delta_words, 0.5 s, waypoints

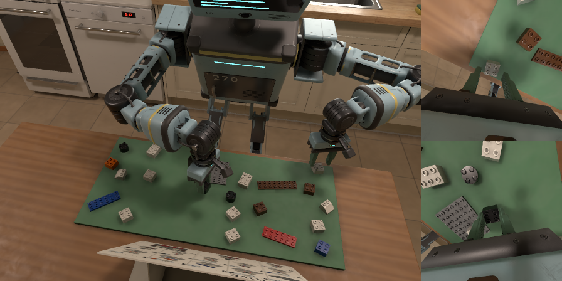R -11 784 561, 0 100 -1, -47 -1 -88, 31. L 374 787 660, 1 100 1, -99 1 -11, 46. Base. Camera 843, 1 72 69, 100 -1 0

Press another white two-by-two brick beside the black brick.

R right 16 down 5 away 73 ccw 18 close 15 L right 0 B500500500
